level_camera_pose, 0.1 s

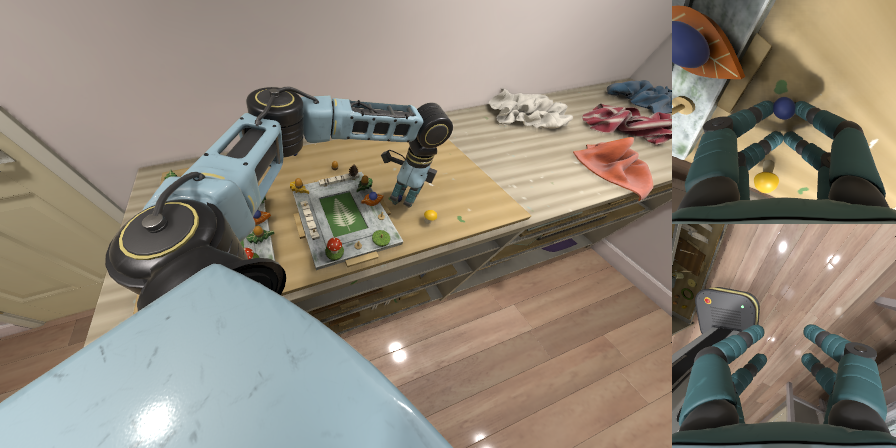R 460 373 -183, 0 100 0, 82 0 -58, 40, tips 18 -28 131, 19 28 131, -19 28 131, -19 -28 131. L 193 468 435, 0 100 0, 56 0 83, 19, tips 18 18 130, 19 -17 130, -19 -8 127, -19 7 127. Base. Head 46 53. Camera 1343, 0 80 60, 100 0 0
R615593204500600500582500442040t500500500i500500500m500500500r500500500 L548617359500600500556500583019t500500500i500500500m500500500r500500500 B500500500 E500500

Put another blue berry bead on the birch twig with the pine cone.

L545611360500600500552500585004t500492497i500512496m500502499r500498499
